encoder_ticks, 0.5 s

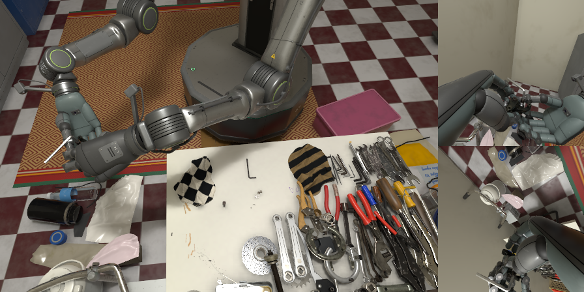R joints 33 -2 72 48 -65 124, 777 19 241, 49 87 11, 5 10 -99, 15, tips 18 39 148, 25 72 149, 5 73 149, -14 73 145, -32 75 130. L joints 30 4 85 42 -57 11, 760 56 265, 12 -70 -71, -97 8 -25, 26, tips 17 -33 148, 29 -78 149, 8 -75 148, -12 -51 66, -26 -50 60. Torso joints 392. Camera 807 519 830, -40 -34 -85, -64 77 -1
2423,2028,2864,2592,1305,3464,15,18,39,148,25,72,149,5,73,149,-14,73,145,-32,75,130,2391,2098,3010,2531,1395,2168,26,17,-33,148,29,-78,149,8,-75,148,-12,-51,66,-26,-50,60,392

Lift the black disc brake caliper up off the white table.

2439,2036,2838,2619,1297,3431,14,18,39,148,25,71,149,5,72,149,-14,71,145,-32,73,130,2391,2098,3011,2532,1395,2169,11,22,-63,138,26,-62,144,7,-61,143,-12,-51,66,-26,-50,60,392
